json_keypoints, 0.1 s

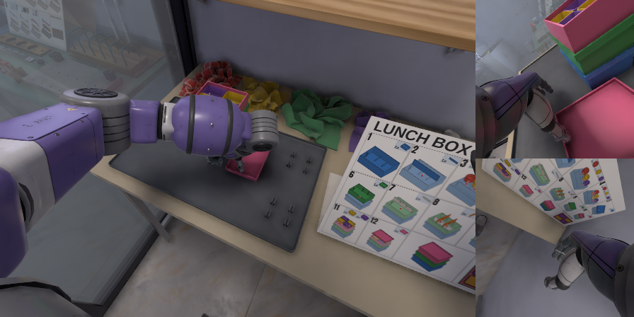R 261 -272 281, -79 -25 -55, 60 -48 -64, 46, tips 15 16 124, 21 78 125, 4 78 125, -12 79 122. L 461 218 31, 1 0 -100, -1 -100 0, 65, tips 16 8 124, 16 -102 124, 6 -44 75, -10 -40 66. Base. Head 24 54. Camera 135 30 567, 54 24 -81, 41 -91 0
{"right": {"points": [355.8, -241.8, 347.9, 240.7, -256.6, 302.6, 280.6, -288.3, 260.1], "thumb": [15.1, 16.4, 123.8], "index": [21.0, 77.6, 125.4], "middle": [4.1, 77.7, 125.0], "ring": [-12.4, 78.6, 121.8]}, "left": {"points": [460.1, 218.3, 150.5, 460.5, 175.5, 30.6, 461.1, 260.9, 30.5], "thumb": [15.7, 7.8, 123.9], "index": [15.5, -101.8, 124.5], "middle": [6.1, -43.6, 74.5], "ring": [-9.9, -40.0, 65.7]}, "base": [0.0, 0.0, 0.000], "head": [0.419, 0.943]}

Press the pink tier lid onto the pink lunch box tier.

{"right": {"points": [355.8, -242.1, 347.7, 240.8, -256.9, 302.4, 280.6, -288.5, 260.1], "thumb": [15.0, 16.7, 124.3], "index": [20.9, 77.8, 125.4], "middle": [4.0, 77.6, 125.1], "ring": [-12.5, 78.7, 121.7]}, "left": {"points": [459.2, 218.7, 157.2, 459.3, 175.7, 37.3, 459.8, 261.3, 37.2], "thumb": [15.5, 7.6, 123.9], "index": [15.5, -101.6, 124.5], "middle": [5.9, -43.5, 74.8], "ring": [-9.9, -40.0, 65.8]}, "head": [0.419, 0.942]}
